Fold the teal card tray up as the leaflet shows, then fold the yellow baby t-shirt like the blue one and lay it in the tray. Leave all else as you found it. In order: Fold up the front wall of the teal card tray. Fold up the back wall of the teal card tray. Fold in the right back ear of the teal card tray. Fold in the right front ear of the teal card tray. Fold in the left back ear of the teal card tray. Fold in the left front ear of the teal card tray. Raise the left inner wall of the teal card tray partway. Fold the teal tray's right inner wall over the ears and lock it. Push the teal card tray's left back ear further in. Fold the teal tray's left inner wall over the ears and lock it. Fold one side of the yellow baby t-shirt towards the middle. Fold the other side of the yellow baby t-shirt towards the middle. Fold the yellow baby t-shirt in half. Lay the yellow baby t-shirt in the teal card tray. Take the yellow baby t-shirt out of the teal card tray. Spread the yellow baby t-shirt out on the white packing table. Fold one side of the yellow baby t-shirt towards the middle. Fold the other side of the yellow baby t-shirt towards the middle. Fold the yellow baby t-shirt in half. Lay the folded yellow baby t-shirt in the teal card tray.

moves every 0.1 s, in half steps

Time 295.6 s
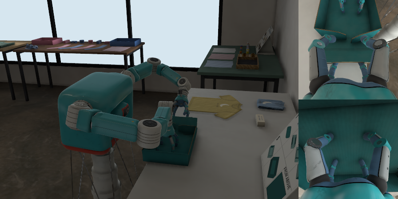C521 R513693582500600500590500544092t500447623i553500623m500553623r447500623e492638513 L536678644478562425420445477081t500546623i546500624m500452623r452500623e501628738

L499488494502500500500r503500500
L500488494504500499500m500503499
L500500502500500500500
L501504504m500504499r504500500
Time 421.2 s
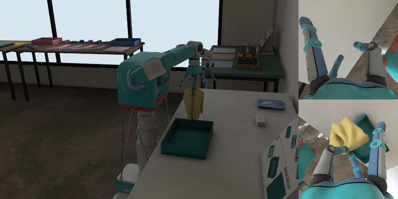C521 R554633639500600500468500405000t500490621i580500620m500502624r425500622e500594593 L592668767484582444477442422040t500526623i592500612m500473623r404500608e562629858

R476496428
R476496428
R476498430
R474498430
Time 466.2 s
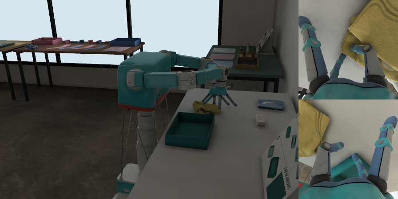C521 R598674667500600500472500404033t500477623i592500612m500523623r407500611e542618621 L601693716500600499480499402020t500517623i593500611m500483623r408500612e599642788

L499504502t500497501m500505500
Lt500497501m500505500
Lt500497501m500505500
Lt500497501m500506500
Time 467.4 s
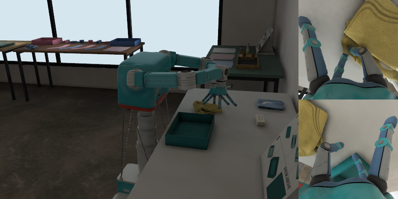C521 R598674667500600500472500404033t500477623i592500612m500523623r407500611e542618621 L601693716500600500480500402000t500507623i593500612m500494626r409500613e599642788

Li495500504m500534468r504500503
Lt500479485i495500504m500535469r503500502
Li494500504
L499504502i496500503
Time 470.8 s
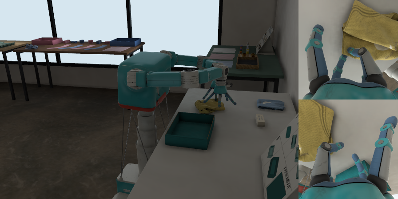C521 R602677682500600500472500404033t500477623i592500612m500523623r407500611e548620632 L607687727492594468478467408000t500506622i575500622m500493625r417500619e595643813

R507506537 L518496541483502504500
R505504530 L515498533486502503500
R503502522 L510498522490502502500
R501500512 L505498511
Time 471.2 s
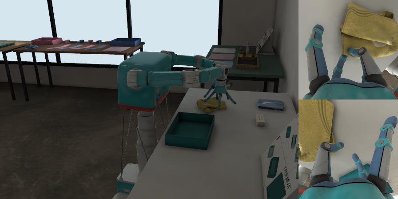C521 R603679688500600500472500404033t500477623i592500612m500523623r407500611e550621638 L610687733489591459478458412000t500506622i575500622m500493625r417500619e591644822

L501496504498500500500
hold
L498498500
hold
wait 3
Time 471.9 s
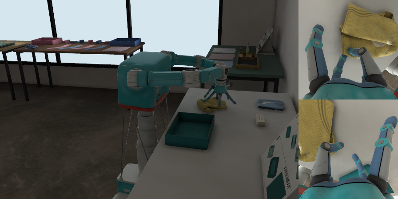C521 R603679688500600500472500404033t500477623i592500612m500523623r407500611e550621639 L610687733489591459478458412000t500506622i575500622m500493625r417500619e591645823

R497498511
R494498526
R490500542
R486502553
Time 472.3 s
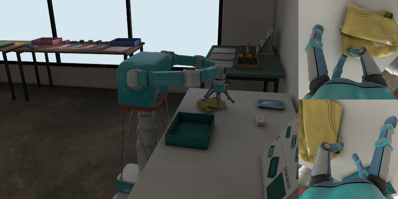C521 R602679694500600500472500404033t500477623i592500612m500523623r407500611e551622642 L610687733489591459478458412000t500506622i575500622m500493625r417500619e591645823

R486510553
R487518549
R490534535
R493544522
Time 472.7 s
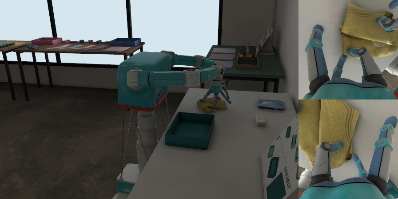C521 R600685703500600500472500404033t500477623i592500612m500523623r407500611e552624649 L610687733489591459478458412000t500506622i575500622m500493625r417500619e591645823

R496540509
R497528505
R498516500
R498504500
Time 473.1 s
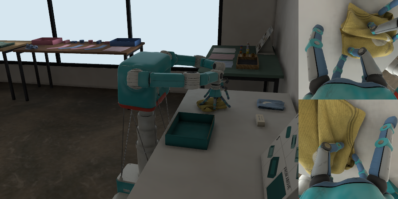C521 R599691704500600500472500404033t500477623i592500612m500523623r407500611e552628650 L610687733489591459478458412000t500506622i575500622m500493625r417500619e591645823

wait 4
R498498500
R498500500
Rt500499501
R498500500
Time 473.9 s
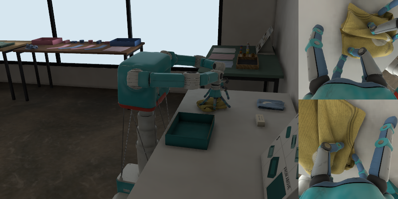C521 R599691704500600500472500404033t500477623i592500612m500523623r407500611e552628650 L610687733489591459478458412000t500506622i575500622m500493625r417500619e591645823

R498500500
R494500493
R490500484
R487500474
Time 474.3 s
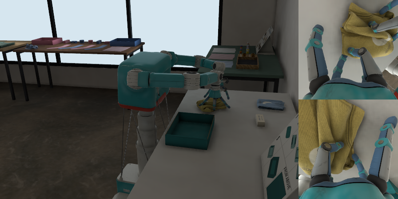C521 R598692702500600500472500404034t500476624i592500612m500523623r407500611e552628648 L610687733489591459478458412000t500506622i575500622m500493625r417500619e591645823

R487498472
R487498472t500501499
R485500475
R485500475
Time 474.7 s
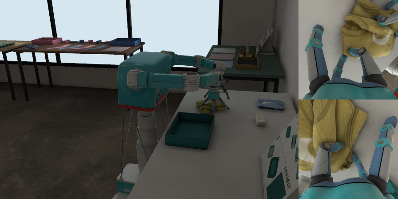C521 R596692696500600500472500404033t500477623i592500612m500523623r407500611e551628641 L610687733489591459478458412000t500506622i575500622m500493625r417500619e591645823

R487498474
R487498474
R487498474
R485500475
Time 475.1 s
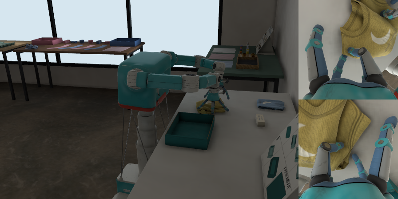C521 R593692690500600500472500404033t500477623i592500612m500523623r407500611e549627635 L610687733489591459478458412000t500506622i575500622m500493625r417500619e591645823

R485500475
R487498474
R487498474
R489500482
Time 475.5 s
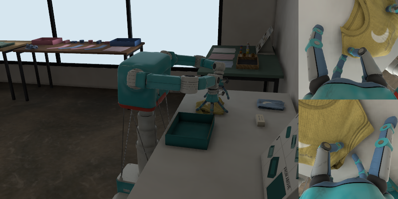C521 R591692686500600500472500404033t500477623i592500612m500523623r407500611e547627629 L610687733489591459478458412000t500506622i575500622m500493625r417500619e591645823

hold
hold
hold
Rt500501501
hold
hold
Rt500501500
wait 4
Rt500501499
hold
hold
hold
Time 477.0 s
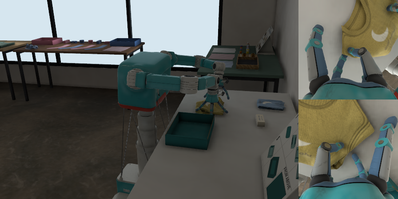C521 R591692685500600500472500404032t500477623i592500612m500523623r407500611e546627628 L610687733489591459478458412000t500506622i575500622m500493625r417500619e591645823

R498490500500500500500
R500480500
R508470500
R518468498t500499500
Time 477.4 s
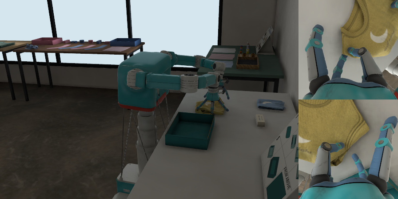C521 R592688684500600500472500404032t500478623i592500612m500523623r407500611e546625628 L610687733489591459478458412000t500506622i575500622m500493625r417500619e591645823

R528476495
R537488493
R542494494
R542498494
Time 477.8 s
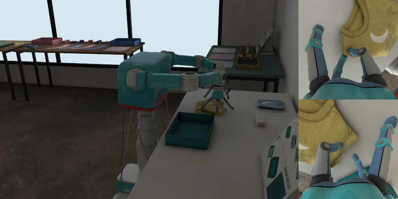C521 R600686683500600500472500404033t500477623i592500612m500523623r407500611e548625632 L610687733489591459478458412000t500506622i575500622m500493625r417500619e591645823

R533510494
R524522496
R512524499
R504518499
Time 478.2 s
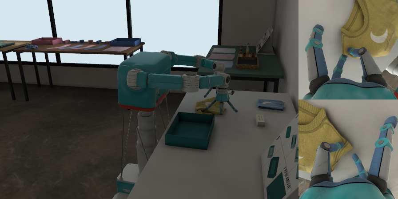C521 R605691682500600500472500404033t500476623i592500612m500523623r407500611e549627636 L610687733489591459478458412000t500506622i575500622m500493625r417500619e591645823

R500510500
hold
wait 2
R498498500
R498502500
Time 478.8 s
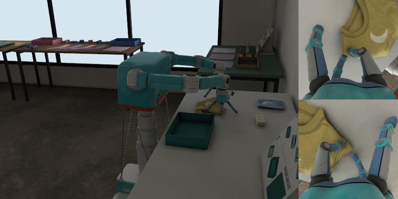C521 R605692682500600500472500404033t500476623i592500612m500523623r407500611e549628636 L610687733489591459478458412000t500506622i575500622m500493625r417500619e591645823

R498504500
R498504500
R498504500
R498504500t500500501
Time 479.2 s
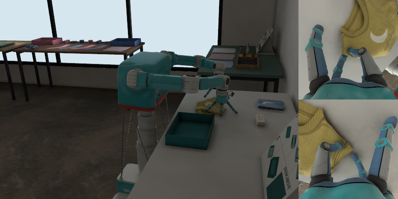C521 R605693682500600501472501404032t500477622i592500612m500523623r407500611e549629636 L610687733489591459478458412000t500506622i575500622m500493625r417500619e591645823

hold
R498504499
hold
Rt500498501
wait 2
R498504500t500504501m500495500
hold
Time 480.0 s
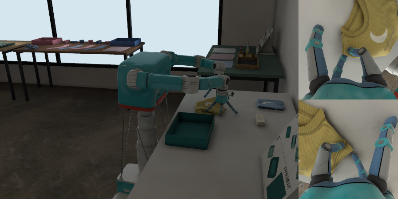C521 R605693683501600501472501404028t500480623i592500612m500521623r406500611e549629636 L610687733489591459478458412000t500506622i575500622m500493625r417500619e591645823

R499504502t500504500m500495500
R499504502t500505500m500495500
R499504502t500504500m500495500
R499504502t500504501m500495500
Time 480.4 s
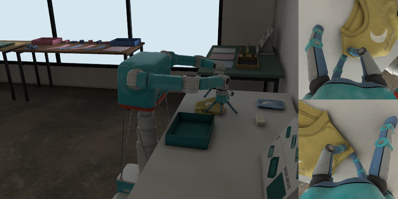C521 R605693683500600501472501404016t500486622i592500612m500516623r406500611e549629637 L610687733489591459478458412000t500506622i575500622m500493625r417500619e591645823

R499502504t500503501m500495500
R499504504t500503501m500494500
R499504504t500504501m500494500
R499504502t500504500m500494499
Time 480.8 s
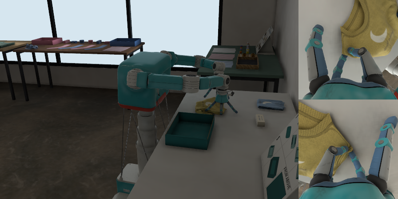C521 R605693685500600501472501404005t500492623i592500612m500510624r406500611e550629638 L610687733489591459478458412000t500506622i575500622m500493625r417500619e591645823

R499504502t500504500m500493499
R499504502m500493499
R499504502t500499500m500492500
Rt500503498m500490496r498500498
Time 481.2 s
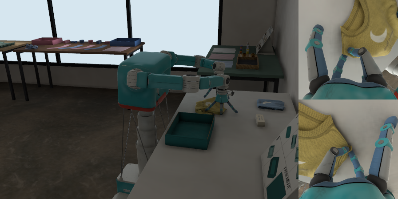C521 R606693685500600500472501404002t500493623i592500612m500508626r406500611e550629639 L610687733489591459478458412000t500506622i575500622m500493625r417500619e591645823

Rt500513493i502500499m500478486r500500499
Rt500521486i499500501m500469474r502500502
Rt500523484i496500503m500467471r504500503
Ri494500504r505500503
